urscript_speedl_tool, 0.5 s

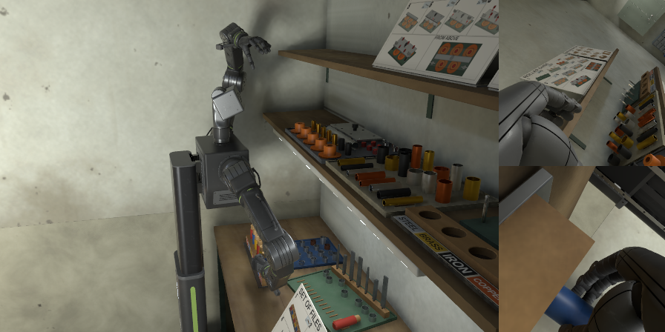R 43 934 1539, 32 11 94, -95 2 32, 25, tips 13 20 105, 20 58 105, 5 58 105, -8 35 47, -18 35 43. L 28 115 1534, 42 80 -44, -37 59 72, 81, tips 13 10 103, 18 -89 104, 3 -90 105, -11 -90 102, -24 -88 86. Base. Camera 1816, -1 32 95, 100 2 0

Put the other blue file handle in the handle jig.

speedl(in_tool([-0.040, -0.005, -0.026, 0.06, 0.12, 0.06]), a=5) # right
rq_move(148) # right
set_thumb([-0.001, -0.031, 0.005]) # right
set_index([0.001, 0.019, 0.003]) # right
set_middle([0.001, 0.018, 0.003]) # right
set_ring([0.000, 0.000, 0.000]) # right
set_little([0.000, 0.000, 0.000]) # right
speedl(in_tool([0.000, 0.000, 0.000, 0.00, 0.00, 0.00]), a=5) # left
rq_move(0) # left
set_thumb([0.000, 0.000, 0.000]) # left
set_index([0.000, 0.000, 0.000]) # left
set_middle([0.000, 0.000, 0.000]) # left
set_ring([0.000, 0.000, 0.000]) # left
set_little([0.000, 0.000, 0.000]) # left
set_base([0.000, 0.000, 0.000])
